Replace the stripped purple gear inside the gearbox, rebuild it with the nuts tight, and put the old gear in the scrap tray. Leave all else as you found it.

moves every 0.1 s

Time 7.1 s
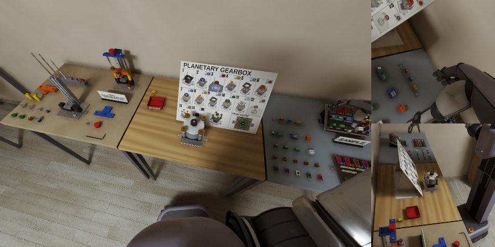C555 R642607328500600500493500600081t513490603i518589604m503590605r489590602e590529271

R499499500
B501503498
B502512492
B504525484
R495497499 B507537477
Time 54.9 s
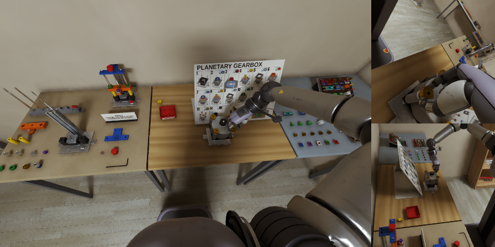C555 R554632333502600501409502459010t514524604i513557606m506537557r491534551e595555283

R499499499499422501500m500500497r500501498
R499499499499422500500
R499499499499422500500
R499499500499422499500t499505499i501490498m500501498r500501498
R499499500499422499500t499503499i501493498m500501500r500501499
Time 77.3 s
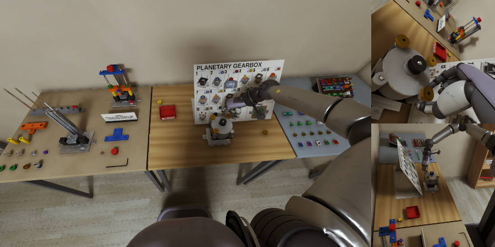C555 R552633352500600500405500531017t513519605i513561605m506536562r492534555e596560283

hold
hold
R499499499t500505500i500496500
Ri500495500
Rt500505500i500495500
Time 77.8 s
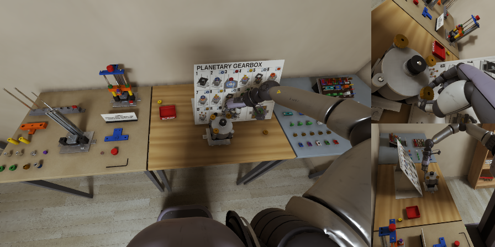C555 R552633352500600500406500534013t513522605i513557605m506536562r492534555e597560283

Rt499500500i500495500
Rt500503499i500497499
Rt500507498i501493498m500500499r500500499
R499499500500496500500t501512497i502490497m500500497r500500497
R500499500500475499500
R499499499500451499500m500500497
R499499499500433500500m500500497r500500498
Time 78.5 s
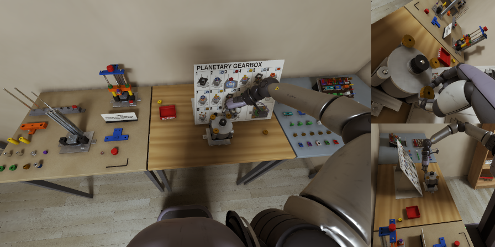C555 R552633352501600500402501519010t513524604i513556605m506537559r492534552e594561287

R499499499499426501500t500509498r500500498
R499499499499423501500m500500497r500500498
R498499499499422501500
R499499499499422500500m500500497r500501498
R499499499499422500500
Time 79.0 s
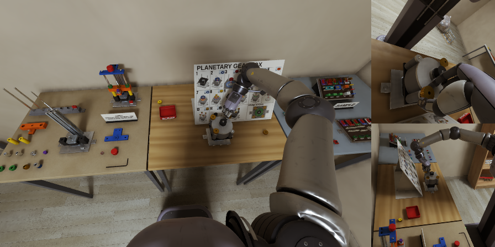C555 R552633352500600501436501423010t514524604i513557605m506537555r492534550e572567304

R499499499499422499500
R499498499499422499500m500501499r500501498
R500498499500422499500
R500499499500422499500
R500498499500422500500t499508498i501491498m500501499r500501499
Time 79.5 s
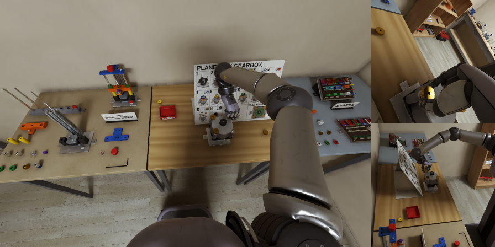C555 R552633352500600501551500414011t514524605i513556605m506538553r492536547e563562307

R500498499499422500500t500509497i501490497
R500499499499422499500
R500499499499422499500
R499498499500422500500i501491498
R499498499500423500500
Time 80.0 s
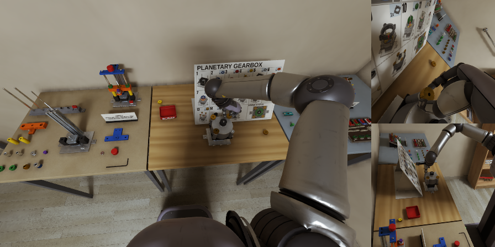C555 R552633352500600500600500498012t513522604i513555605m506538552r492536547e572551301

R499498499500423500500
R499498499500422500500
R498499499500422500500
R498499499500426500500e543503460
R499498499501447500500
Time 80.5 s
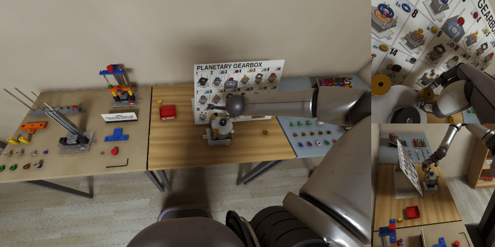C555 R552633352500600499536501593012t514522604i513555605m506538552r492536547e589547287

R499498499501471500500
hold
hold
hold
Rt498509498i501492498
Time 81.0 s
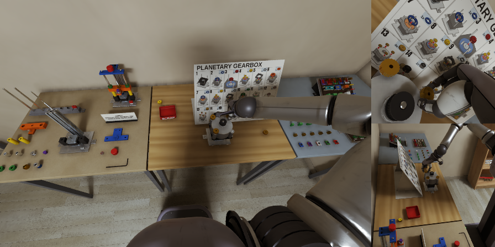C555 R552633352500600500511500599012t514523604i512555605m506538552r492536547e593548283

R500499500500503500500t499504499i501496499
R499499500500509500500t500501500i500499500
R499497499500524500500t500499500i500502500
R499495499500545500500t500498500i500503500
R499493500500562500500t500497500i500503500
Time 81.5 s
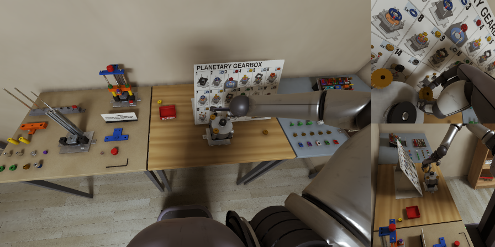C555 R552632352500600500543501590015t513520604i512558605m506538552r492536547e590547286

R499493500500571499500
R499494499500575499500e456505535
R498496498500576499500t501500500i500501500m500500501r500500501e458512532
R498498498500576499500t500501500m500499504r500499504
R498499498500575499500t499500500m500499505r500497505
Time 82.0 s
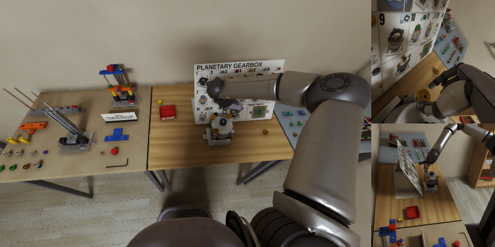C555 R553631352500600500600500505017t514519604i512560605m506538554r492536549e573549300

R498499498500575499500m500500505r500498506
R498499498500576500500m499500505r500499505
R498499498500576500500m499500505
R498499498500576500500m500500502r500500502
R498499499500575500500m500500502
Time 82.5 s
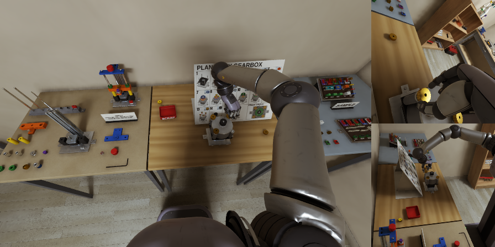C555 R552631351500600500550500413017t513519604i513560605m505537561r492534555e563560306

R499499499500575500500
R500499499500576500500
R500499499500576500500
R500499499500576500500
R499498499500576500500
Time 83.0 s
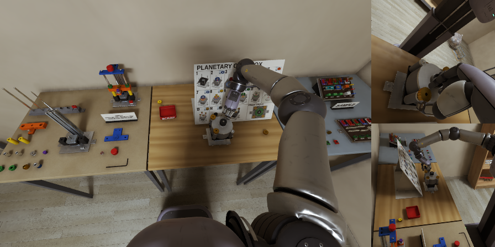C555 R552631352500600501446501416017t513519604i513560605m505537562r492534555e570566304

R499498499500576500500
R499500499500576500500
R499502499500577501500
R498504499501577501500
R497504498501563502500
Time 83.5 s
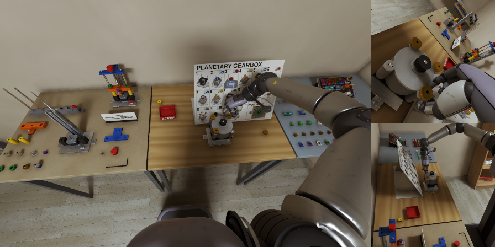C555 R552632352502600500400502500017t513519604i513560605m505537562r492534555e592561289

R497502498501539502500
hold
hold
hold
R499499499
R499499499500500500500
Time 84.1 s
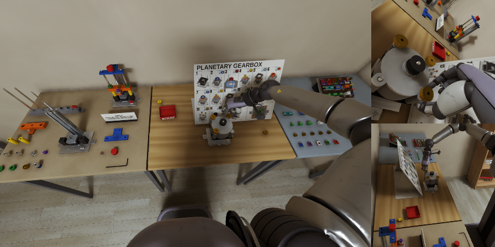C555 R552633352500600500406500533017t513519604i513560605m505537562r492534555e597559283

Rt500504500i500495500
Rt500505500
Ri500495500
Rt500502500i500494500
Rt500503499i500496499
Rt500507498i501492498m500499499r500500499
R499499499500496500500t501511497i502490496m500500497r500500497
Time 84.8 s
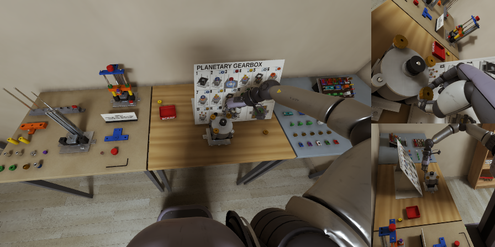C555 R552633352500600500406500533012t513522604i512556606m505537562r492534555e597559283

R500500499500476499500i502490497
R500499499500452499500i502490497m500500497
R499499499500433500500m500500497r500500498
R498499499499425501500i501488497r500500498
R498499499499423501500m500500497r500500498
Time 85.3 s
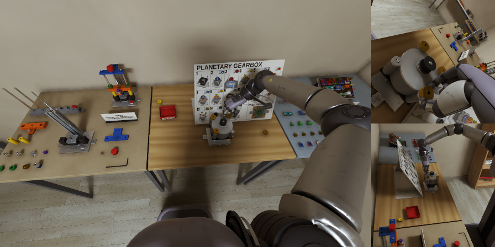C555 R552633352501600500405501469010t513524604i513556605m505537557r492534551e586563294

R499499498499422500500
R499499498499422500500t499508498m500500498r500501498
R499499498499422500500m500500498
R499498499499422500500
R500498499499422500500t500509498m500501498r500501498
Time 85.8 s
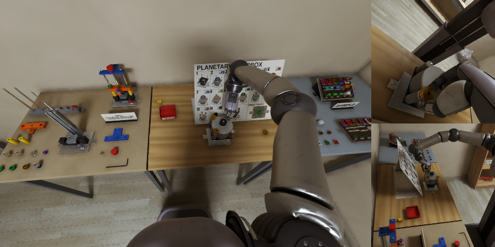C555 R552633351500600501486501401011t513523604i512555605m505537554r492535549e565567306

R500498499499422499500
R500499500500423499500
R500499500500423500500
R500499500499422500500
R500498500499422500500
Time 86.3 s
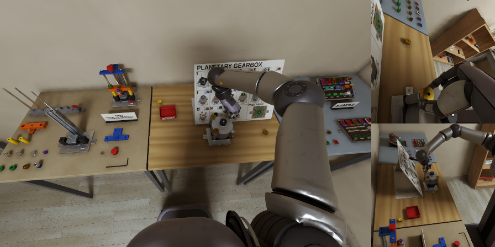C555 R552633352500600501576500436011t513523604i512555605m505538553r492536547e565557306

R499498500500422499500
R499499500500422500500
R499499499500422500500
R498499499500423500500
R498499499500423500500
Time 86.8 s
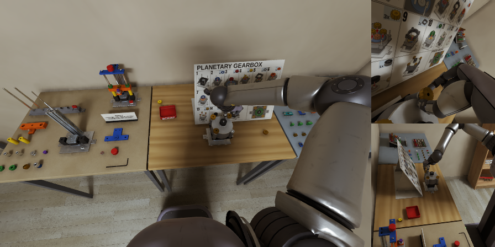C555 R552633352500600500586500551012t513522605i513554605m505538552r492536547e579548296

R498499499500423500500
R498498499500426500500
R498498499501447499500
R498498499501470499500t499512497i501491497
hold
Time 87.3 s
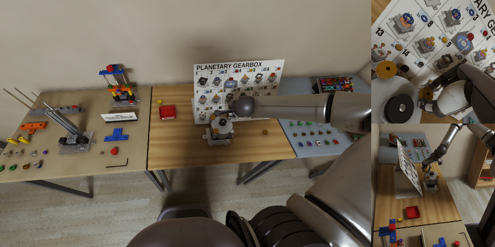C555 R552633352501600500514500599012t513522604i512555605m505538552r492536547e592547283

hold
hold
hold
R499499500500506500500t500505499i501495499
R499498500500515500500t500501500i500501500
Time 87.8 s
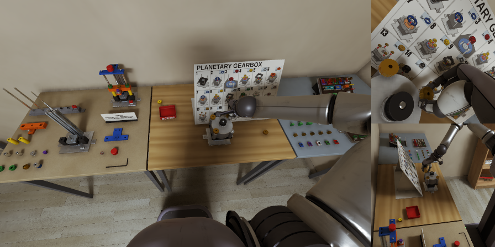C555 R552633352501600500513500599011t512523604i512555605m505538553r492536547e592547283

R499496500500535500500t500498500i500502500e486500516
R499494500500554500500t500497500i500503500
R499493499501568500500t501497500i500503500
R499494499501574500500
R498496498500576499500
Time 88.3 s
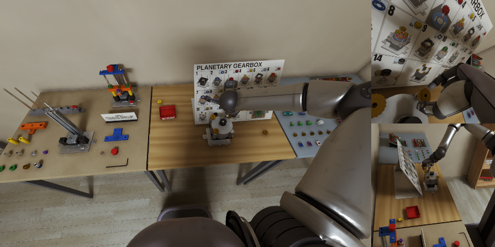C555 R552631352500600500568500573017t512519605i512559605m505538553r492536547e582546293

R498497498500576499500m500499504r500499503
R498499498500576499500m500500505r500498505
R498499498500576500500m500500505r500498507
R498499498500576500500m500500505
R498499498500575500500m500500503r500500504
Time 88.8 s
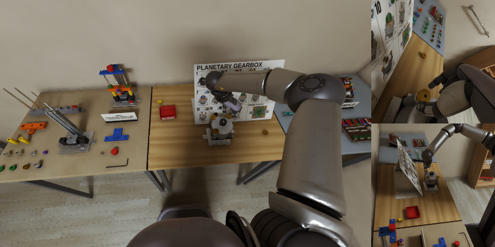C555 R552630352500600500592500461018t512518605i512560605m505537558r492534553e566553304

R498499498500575500500
R498499498500575500500m500500502
R498499499500576500500
R499499499500576500500
R500499499500576500500m500500501
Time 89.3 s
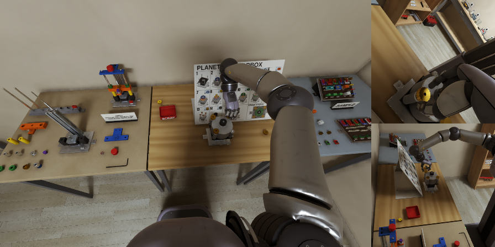C555 R552631351500600500508500400018t512518605i513560605m505537561r492534555e563564307

R500498499500576500500
R500498499500576500500m500500501
R499498499500576500500
R499500499500576500500
R498501499500576501500
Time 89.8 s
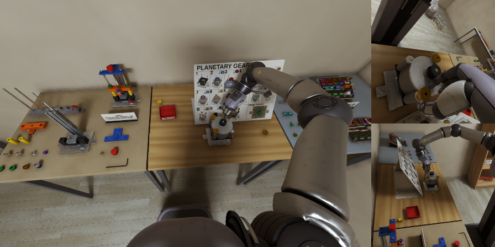C555 R552631352501600500415501447018t512518605i513560605m506537562r492534555e581563298

R498504499500576501500
R498504498501572501500
R498503498501552502500
R497500498501529502500
hold
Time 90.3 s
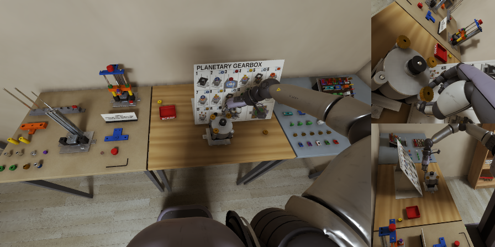C555 R552632352500600500405500531018t512518605i513560605m506537562r492534555e596559283

R498500500
hold
hold
Rt500506500i500495500
hold
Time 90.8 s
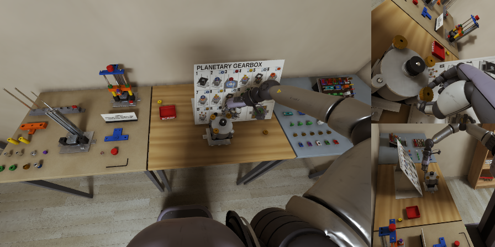C555 R552633352500600500406500534015t513520605i513558605m506537562r492534555e596558283

Ri500495500
Rt500500499i500495500
Rt500504499i500496499
Rt501509498i502492498m500500498r500500498
Rt501512497i502490497m500500497
Rr500500497
R500499499500486500500m500500497
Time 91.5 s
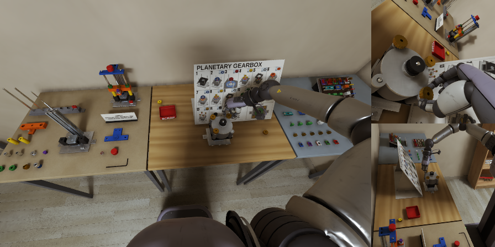C555 R552633352500600500406500534011t513523604i513555605m506537560r492534553e596558283

R500499499500463499500i501490497m500500497r500500498
R499500499500441499500r500500498
R499499499500428500500
R499499499499424501500t500509498m500500498r500500498
R499499499499422501500
